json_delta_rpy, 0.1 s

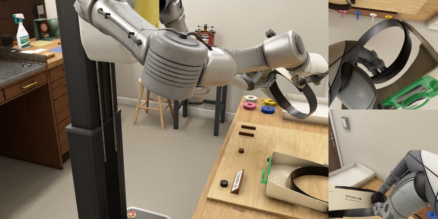R 626 -4 1152, -13 61 -78, 88 43 19, 7, tips 16 34 134, 18 66 136, 7 49 67, -11 46 60. L 503 110 1152, 65 60 46, -73 34 59, 66, tips 12 -9 134, 26 -90 135, 7 -93 135, -11 -47 60. Base. Camera 571 -1009 1466, -33 85 -40, 93 36 0

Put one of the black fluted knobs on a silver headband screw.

{"right": {"position": {"x": 0.7, "y": 0.3, "z": -0.5}, "grip": 0.00}, "left": {"grip": 0.50}}
